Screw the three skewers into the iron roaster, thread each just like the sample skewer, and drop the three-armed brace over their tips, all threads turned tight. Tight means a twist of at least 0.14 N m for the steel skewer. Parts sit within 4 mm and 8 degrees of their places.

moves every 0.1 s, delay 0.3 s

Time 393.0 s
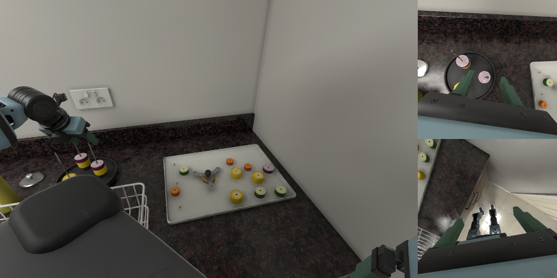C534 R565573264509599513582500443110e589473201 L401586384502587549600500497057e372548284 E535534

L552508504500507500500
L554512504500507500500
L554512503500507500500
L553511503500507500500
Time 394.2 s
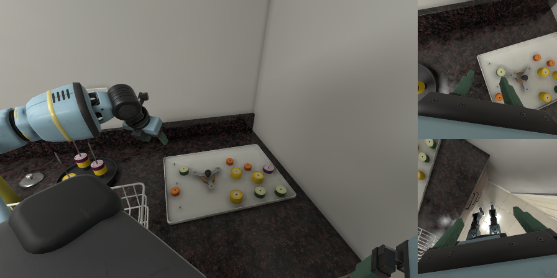C534 R565573264509599513582500443110e589473201 L468596388516587546594500467057e392550319 E535534

L554509504500507500500
L553511503500507500500
L553511504500507499500
L553511504500507499500
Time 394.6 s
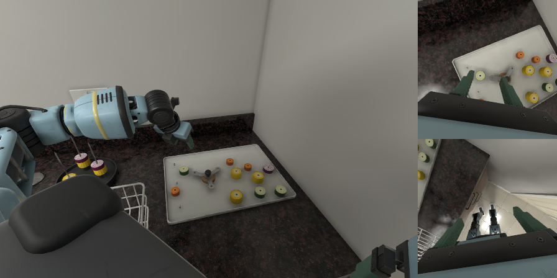C534 R565573264509599513582500443110e589473201 L489600389520588544591500458057e407552332 E535534

L553511503500507500500
L554511503501507500500
L554511503501507500500
L553511503500507500500e547504509
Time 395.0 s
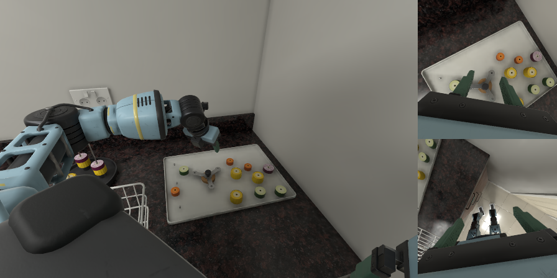C534 R565573264509599513582500443110e589473201 L513605391525588541586500449057e426555341 E535534

L552510504500507500500
L553510504500507499500
L554512503500507499500
L553511504501507500500
